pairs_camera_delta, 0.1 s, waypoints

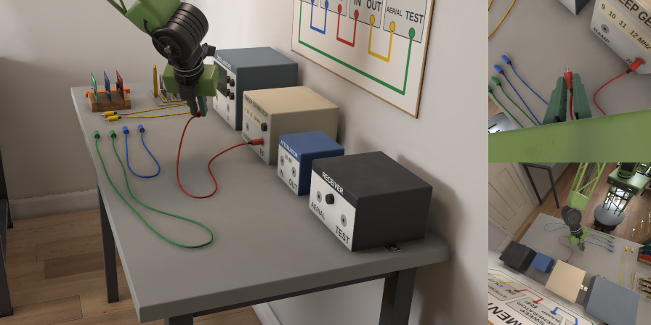R -101 -111 1352, 10 60 80, 97 11 -20, 12. Base. Camera 1344, 2 -92 -40

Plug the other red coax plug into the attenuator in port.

position x=+41 y=+44 z=-77 rotation rx=-0.7 ry=+22.7 rz=+10.0 grip=-12 | base forward=+0 left=+0 turn_left=+0.0
